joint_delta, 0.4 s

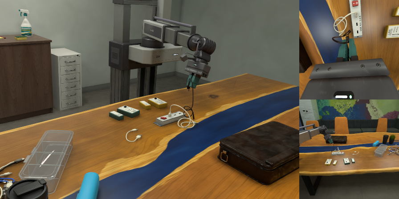R joints 20 111 111 -22 -82 71, 636 -287 169, 0 -40 -92, -100 -1 0, 6. Torso joints 627. Base. Camera 1457 -1308 545, -69 64 -33, 67 74 6

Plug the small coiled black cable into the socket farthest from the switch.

R500500500500500500494 T487 B500500500
